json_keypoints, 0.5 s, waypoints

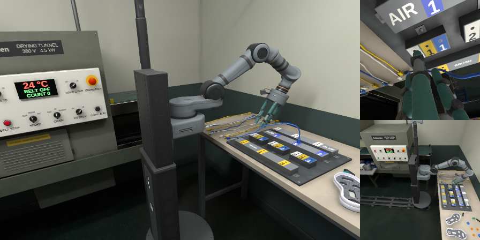R 503 -111 960, -42 17 -89, 22 -93 -28, 42. Base. Camera -355 -874 1385, 39 86 -34, 90 -43 -5
{"arm": {"points": [553.2, -131.5, 1066.5, 495.9, -82.2, 968.3, 509.2, -139.9, 950.9]}, "base": [0.0, 0.0, 0.000]}

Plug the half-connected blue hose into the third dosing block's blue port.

{"arm": {"points": [494.3, -121.7, 1047.4, 413.6, -46.7, 979.2, 454.8, -116.1, 924.1]}, "base": [-0.2, 0.0, 0.000]}
